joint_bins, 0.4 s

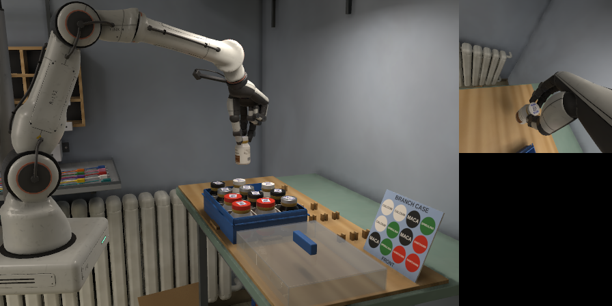R joints -28 15 90 14 54 -63, 579 380 203, 1 1 -100, 48 88 1, 28, tips 21 43 176, 34 93 178, 9 92 177, -14 60 79, -31 60 72. Torso joints 468. Base. Camera 492 -1003 446, 3 98 -21, 100 -3 -1

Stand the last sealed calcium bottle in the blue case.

163 124 134 139 147 83 25 128 128 128 128 128 128 128 128 128 128 128 128 128 128 128 128 128 128 128
